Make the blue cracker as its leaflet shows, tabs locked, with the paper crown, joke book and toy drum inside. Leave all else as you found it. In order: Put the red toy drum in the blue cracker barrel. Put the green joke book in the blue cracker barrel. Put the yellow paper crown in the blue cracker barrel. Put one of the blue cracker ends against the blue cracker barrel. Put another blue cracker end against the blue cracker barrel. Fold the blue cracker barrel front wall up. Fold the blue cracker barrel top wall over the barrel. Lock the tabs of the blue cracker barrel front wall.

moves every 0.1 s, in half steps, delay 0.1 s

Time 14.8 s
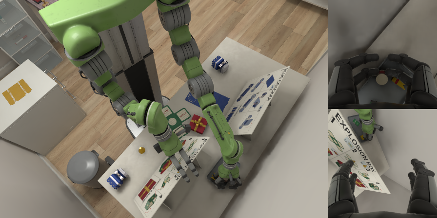C563 R498703296539582457533444424126t518426647i518574647m482574647r482426647e439709362 L549789284498586449400500505015t518517628i518486627m482486627r482514627e522714385

Lt500502502i500496503m500496503r500504503
Lt500501503i500495504m500495504r500505504
hold
hold
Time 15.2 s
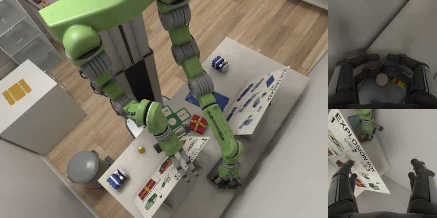C563 R498703296539582457533444424126t518426647i518574647m482574647r482426647e439709362 L549790284498586449400500505015t518516630i518486629m482486629r482514629e522714385

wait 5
Lt500505500i500496500m500495500r500505500
Lt500510500i500490500m500490500r500510500
Lt500510500m500488500r500510500
Lm500490500
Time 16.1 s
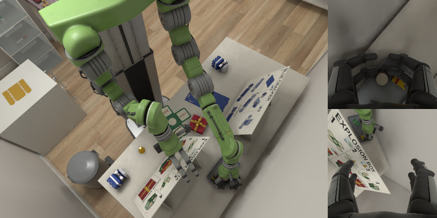C563 R498703296539582457533444424126t518426647i518574647m482574647r482426647e439709362 L549789284498586449400500505024t518520631i518480631m482480631r482520631e522714385

Li500497500m500496500
Lm500500499
Lm500502500
hold
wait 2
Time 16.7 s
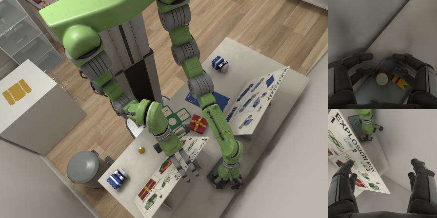C563 R498703296539582457533444424126t518426647i518574647m482574647r482426647e439709362 L549789284498586449400500505037t518527631i518474631m482473631r482527631e522714385

L498498516500492500500t500499499i500502499m500501499r500498499
L500498528500484500500t500497498i500505498m500505498r500495498e484534532
L500502528500484500500t500499500i500501500m500501500r500499500
L499502522498486500500t500498499i500504499m500504499r500496499
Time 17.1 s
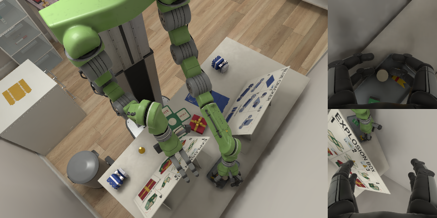C563 R498703296539582457533444424126t518426647i518574647m482574647r482426647e439709362 L550790287501586449400500498033t518525630i518476630m482476629r482524630e520718388

L500502512t500496499i500506498m500506498r500494498
Lt500499501i500499501m500499501r500500501
Lr500503502
Lt500502501
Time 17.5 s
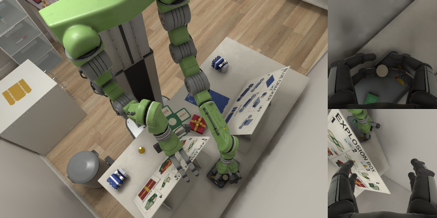C563 R498703296539582457533444424126t518426647i518574647m482574647r482426647e440709361 L550790289504585448400500493028t518523630i518478630m482478629r482521629e518721392

hold
hold
Lm500498501r500502500
Lm500498501
hold
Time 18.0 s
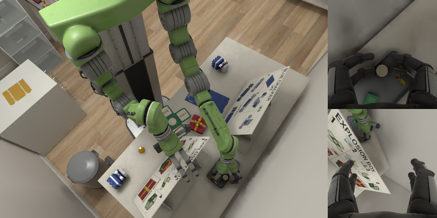C563 R498703296539582457533444424126t518426647i518574647m482574647r482426647e440709361 L550790289504586448400500493033t518524630i518476631m482477630r482524631e518721392

hold
Lm500497502
Lt500495500i500505500m500504501r500496500
Lr500495500
Lt500496500i500505500m500505500r500495500
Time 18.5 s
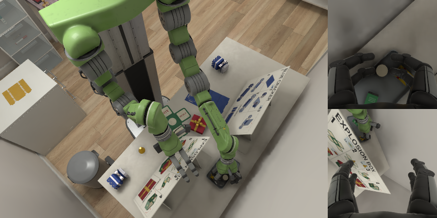C563 R498703296539582457533444424126t518426647i518574647m482574647r482426647e440709361 L550790289504586448400500493028t518522630i518478631m482478631r482523630e518721392

Lt500497500i500505500m500505500r500495500
Lr500495500
Lt500498500m500501500r500500501
L498498502t500502500i500501499m500502499r500498499
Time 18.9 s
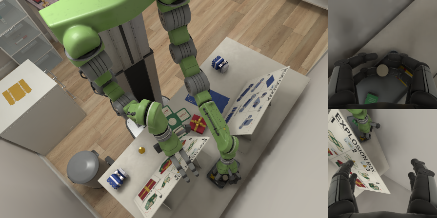C563 R498703296539582457533444424126t518426647i518574647m482574647r482426647e440709361 L550790289504586448400500493019t518518631i518483631m482482631r482519631e518721392

Lt500500499i500504498m500505498r500495498
Lt500497498i500507496m500508496r500492496
Lt500496498i500507497m500509496r500491496
hold
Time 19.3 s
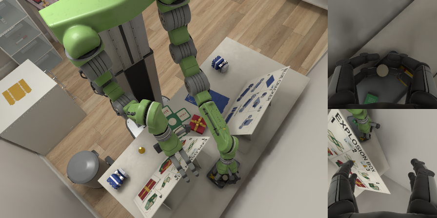C563 R498703296539582457533444424126t518426647i518574647m482574647r482426647e440709361 L550790289504586448400500493012t518517629i518488628m482483630r482518630e518721392

hold
Lt500501502i500493503m500501500r500498500
Lr500497500
Li500494503m500501500
Lm500502500r500496500
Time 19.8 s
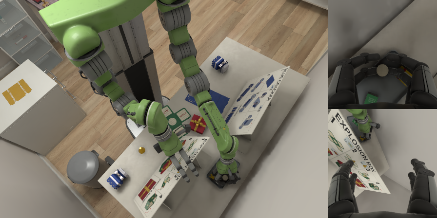C563 R498703296539582457533444424126t518426647i518574647m482574647r482426647e439709361 L550790289504586448400500493014t518516630i518486629m482482631r482519631e518721392

Lr500496499
L500490502m500503499r500495498
L500474502r500495498
L499450504m500504499
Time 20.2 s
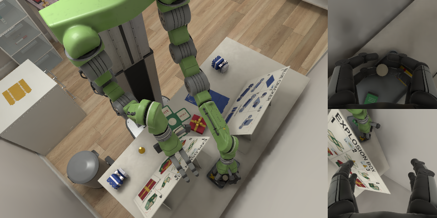C563 R498703296539582457533444424126t518426647i518574647m482574647r482426647e440709361 L550790289504586448400500493016t518516631i518484631m482482632r482518632e518721392

L499428504m500505498r500495498
L500412512
L505398523498504502500r500494498
L508392533496506501500m500506498
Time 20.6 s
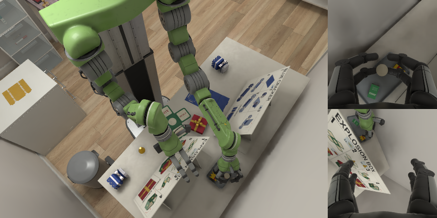C563 R498703296539582457533444424126t518426647i518574647m482574647r482426647e439709361 L550776290504585448400500493016t518516631i518484631m482482632r482517631e517720394

L509386539494508501500r500494497
L509384541494508501500m500507497
L509384539496506501500
L509386539496506501500r500494497e515472508
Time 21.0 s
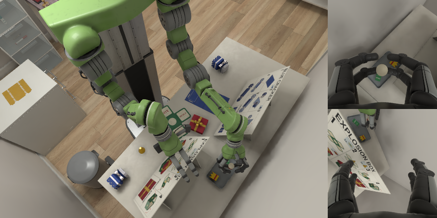C563 R498703296539582457533444424126t518426647i518574647m482574647r482426647e440709361 L552752298501583444400500498016t518516631i518484631m482482632r482517631e518717401

L509384539496508501500m500507497e518472504
L509386543496508503500m500508497
L504386547496508503500m500508496r500493497
L494396560498506502500
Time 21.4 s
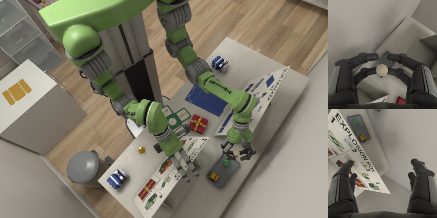C563 R498703296539582457533444424126t518426647i518574647m482574647r482426647e439709361 L554727306498580440400499503016t518516631i518484631m482482631r482517631e520711403

L481408574500506500500m500508496r500493496
L465430588506506499500m500508496
L451454599512504498500e475488541
Re502498498 L443480602517502496500m500509496r500492496e469510538
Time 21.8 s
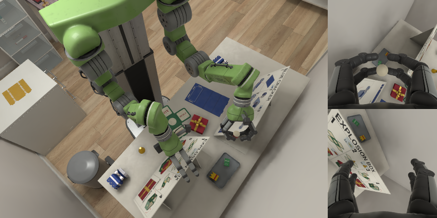C563 R498703296539582457533444424126t518426647i518574647m482574647r482426647e439709362 L550708321496580440400499507016t518516631i518484631m482483631r482517631e519705410

L441504601517502494500
L450532594515502494500
L461564584512504498500
L478590566508506501500m500509496r500491496
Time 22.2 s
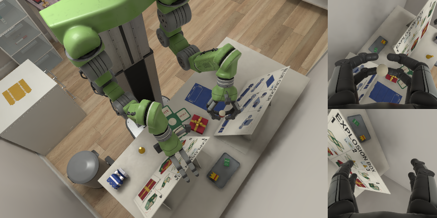C563 R498703296539582457533444424126t518426647i518574647m482574647r482426647e439709361 L539709343499585448400504507016t518516631i518484631m482483631r482517631e510709423

L497608542503508504500
L509618525501508504500m500510496
L514622518499508504500
L516616516500506502500r500490496
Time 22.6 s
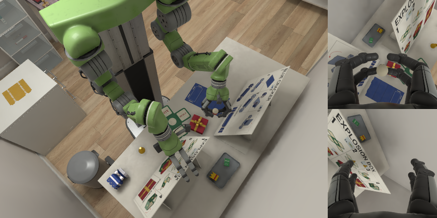C563 R498703296539582457533444424126t518426647i518574647m482574647r482426647e440709361 L537730353496586450401502512016t518516631i518484631m482483631r482517631e504722435

L514610518498506502500
L510594515
L509572511498504500500
L505540507m500510495
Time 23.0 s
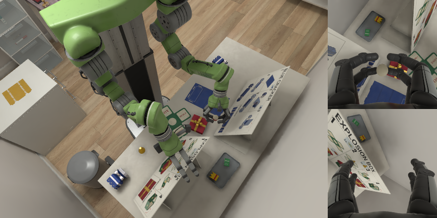C563 R498703296539582457533444424126t518426647i518574647m482574647r482426647e439709361 L540754356492586449401500517016t518516631i518484631m482483631r482517631e500732441

L501516504500500500500
Lm500511495r500489495
hold
L498498502
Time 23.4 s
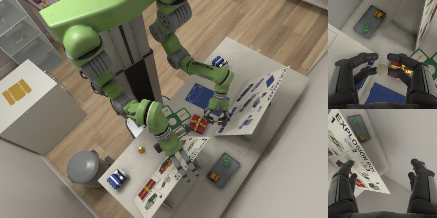C563 R498703296539582457533444424126t518426647i518574647m482574647r482426647e440709361 L541760357491586449402500518016t518516631i518484631m482483631r482517631e499734442

R498494502 L498494502
R498482502e500482498 L498482502e500482500
R500464502e500466498 L498464502r500488495e500466498
R500452502e502454498 L500452502e502458498
R498448502e502452496 L500448502e502456496
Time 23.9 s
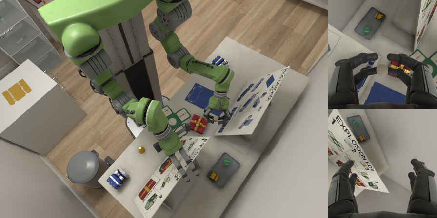C563 R498699296539582457533444424126t518426647i518574647m482574647r482426647e440705361 L541756357491586449402500517016t518516631i518484631m482483631r482517631e499730442

R498450502e502452498 L498450500m500512495e502454498
R498462502e498460502 L498460500m500512494e500456500
R498478502e498474504 L500478502e498468502
Lr500488494
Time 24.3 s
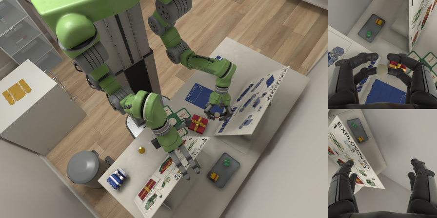C563 R498689296538582457533444424126t518426647i518574647m482574647r482426647e440695361 L541746357491586449402500517016t518516631i518484631m482483631r482517631e499721442

hold
Lr500487494
Lm500513494
hold
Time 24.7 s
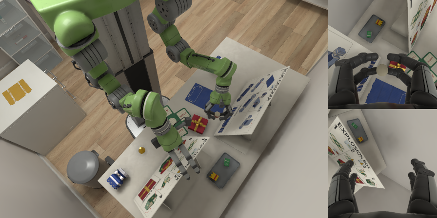C563 R498688296539582457533444424126t518426647i518574647m482574647r482426647e439694361 L541745357491586449402500517016t518516631i518484631m482483631r482517631e499719442

B500501503
L498498502m500513493 B501505511
B501511523
Lr500487493 B502517535
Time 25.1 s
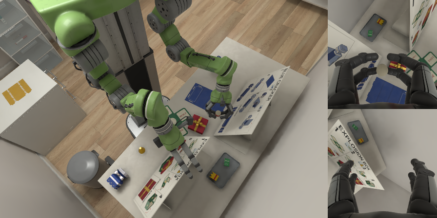C563 R502688297540581458535444425126t518426647i518574647m482574647r482426647e441694362 L543745359493586449401501515016t518516631i518484631m482483631r482517631e499719443

B502523547
B502527556
Lm500514493r500486493 B502531564
B503533570
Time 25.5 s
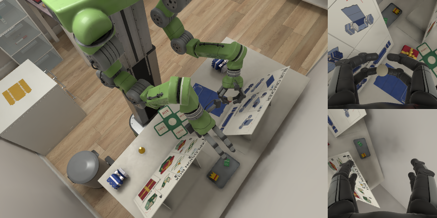C563 R531688313545582464546444431126t518426647i518574647m482574647r482426647e459694367 L563745380500586448400500500016t518516631i518484631m482483631r482517631e505719455

B503535575
B502536577
B502537577
B502536576
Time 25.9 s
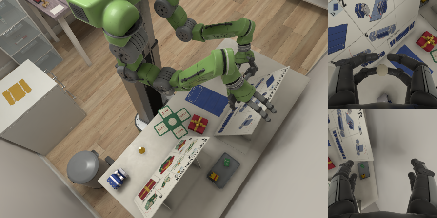C563 R568688344552582475560444443126t518426647i518574647m482574647r482426647e485694380 L584745417512586450402500478016t518516631i518484631m482483631r482517631e511719477

Lm500514492 B503534572
Lm500515492 B503531565
Lr500485492 B502528558
B502524549
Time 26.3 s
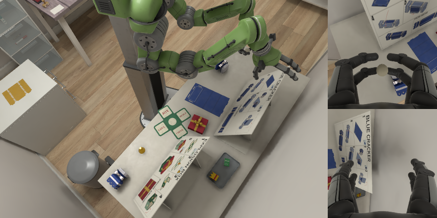C563 R596688381556582486571444457126t518426647i518574647m482574647r482426647e508694398 L597745455522585453409500458016t518516631i518484631m482483631r482517631e512719498

B502518538
B501512527
B500506514
hold
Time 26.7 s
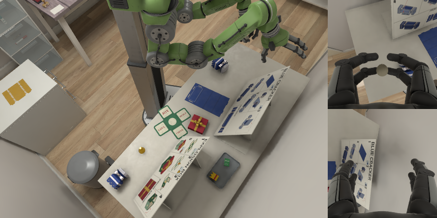C563 R607688400557582492575444464126t518426647i518574647m482574647r482426647e519694410 L599745474527585455414500449016t518516631i518484631m482483631r482517631e511719510

hold
hold
Lm500516491
Lr500484491
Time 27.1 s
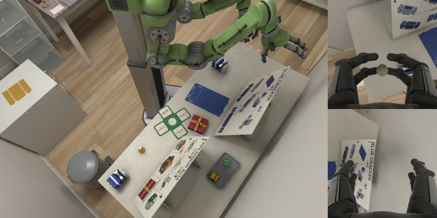C563 R606688399557582493575444464126t518426647i518574647m482574647r482426647e519694411 L599745473527586456414501449016t518516631i518484631m482483631r482517631e511719511

hold
hold
hold
hold
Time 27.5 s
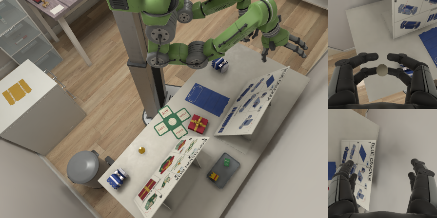C563 R607688400557582492575444464126t518426647i518574647m482574647r482426647e519694411 L599745474527586456414500449016t518516631i518484631m482483631r482517631e511719511

L501498476506504501500
L502500452510512501500
L487506430510522499500m500517491
L466516417506528499500
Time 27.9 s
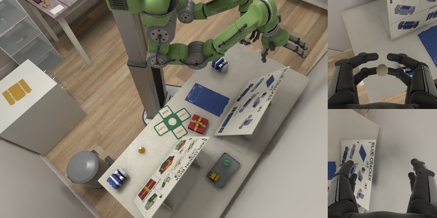C563 R606688400557582493575444464126t518426647i518574647m482574647r482426647e519694411 L599745467524588458411502454016t518516631i518484631m482483631r482517631e514718510

L442524414500534498500
L426530418496538498500r500483490
L415532421494540499500m500517490
L415532425494538499500
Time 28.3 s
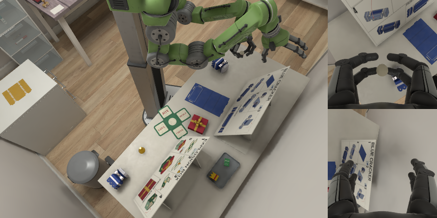C563 R607688400557582493575444464126t518426647i518574647m482574647r482426647e519694411 L587751449514588454402504478016t518516631i518484631m482483631r482517631e512720509

L412538430494540499500
L409540438494540501500
L404542446496536503500
L399544455498532504500m500518490
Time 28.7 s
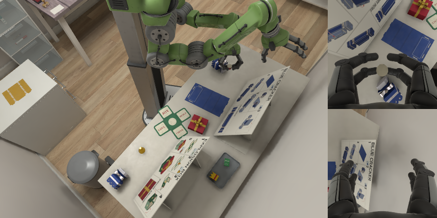C563 R607688400557582493575444464126t518426647i518574647m482574647r482426647e519694411 L567759434500586450400504507016t518516631i518484631m482483631r482517631e508722511

Re500498500 L396546465498530504500e479516522
L392546474498528504500
L392548480498528504500
L395548483498528504500r500482490
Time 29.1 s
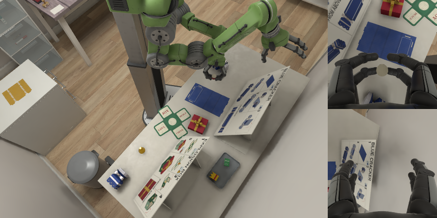C563 R606688400557582493575444464126t518426647i518574647m482574647r482426647e519693411 L545769426488586451404502528016t518516631i518484631m482483631r482517631e504724515

L405554486499526504500
L423556490499520504500
L454560494r500482489
L482560500498504502500m500518489
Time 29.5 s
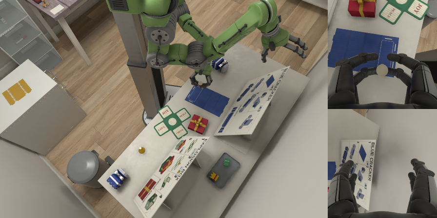C563 R607688400557582493575444464126t518426647i518574647m482574647r482426647e519693411 L526781423478586454410501543016t518516631i518484631m482483631r482517631e503726520

L496546501
L500532502500500500500m500519489
L500516502
hold
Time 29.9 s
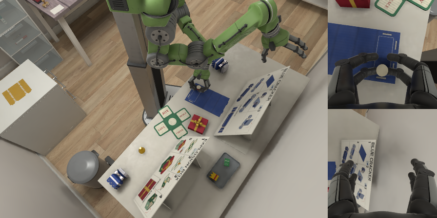C563 R607688400557582493575444464126t518426647i518574647m482574647r482426647e519693411 L526790423477586454410500544016t518516631i518484631m482483631r482517631e503727520

L498500502
hold
Lr500481489
hold
hold
L498500500
hold
Lm500520488r500481488
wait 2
Lt500506500i500494500m500514490r500487490
Lt500511500i500488500m500507491r500493491
Lt500510500m500505492r500496492
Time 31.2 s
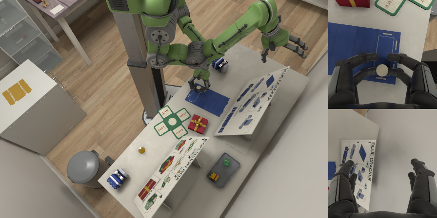C563 R607688400557582493575444464126t518426647i518574647m482574647r482426647e519693411 L525791423477586454410500544019t518518631i518483631m482483630r482517630e503727520

Lt500506500m500503494r500497494
Lm500501497r500499497
Lm500499499r500500499
Lm500498501r500502501
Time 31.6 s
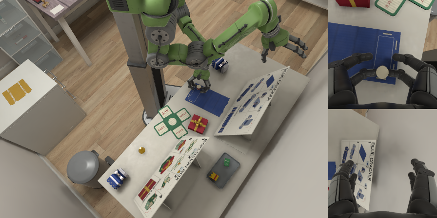C563 R607688400557582493575444464126t518426647i518574647m482574647r482426647e519693411 L525791423477586454410500544039t518528631i518473631m482482625r482518625e503727520

Lm500496502r500503502
Lm500495503r500505503
Lm500493504r500507504
Lm500494504r500506504
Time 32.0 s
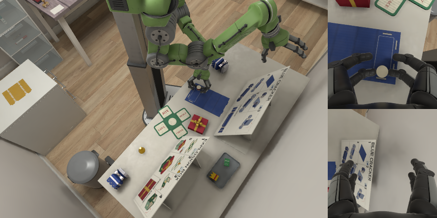C563 R607688400557582493575444464126t518426647i518574647m482574647r482426647e519693411 L525791423477586454410500544040t518528631i518472631m482478627r482521627e503727520

hold
Lm500498501r500502501
hold
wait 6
R489504491492490501500t500505500i500495500m500495500r500505500 L500486502
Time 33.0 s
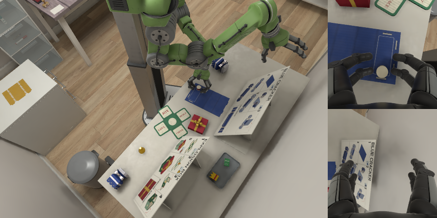C563 R607688400557582493575444464126t518426647i518574647m482574647r482426647e519693411 L525791423477586454410500544040t518528631i518472631m482472630r482528630e503727520

R477512477483476504500t500511500i500489500m500489500r500511500 L500470502
R464520463473464505500t500511500i500489500m500489500r500511500 L498454500
R453526454465452506500t500509499i500489499m500489499r500511499 L498446500
R448528445461444509500t500506500i500489500m500489500r500511500 L498452500
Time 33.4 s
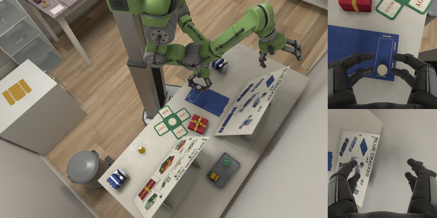C563 R603690395557582492580443483111t518436647i518564647m482564647r482436647e515695410 L526785424478586453410500544040t518528631i518472631m482472630r482528630e503726520

R447528439458442511500t500505500i500489500m500489500r500511500 L498464500
R446528433456444513500t500506500i500488500m500488500r500512500 L498480500
R445526426456444515500t500507500i500489498m500489498r500511498
R440522418455448519500t500508500i500488493m500488493r500511493
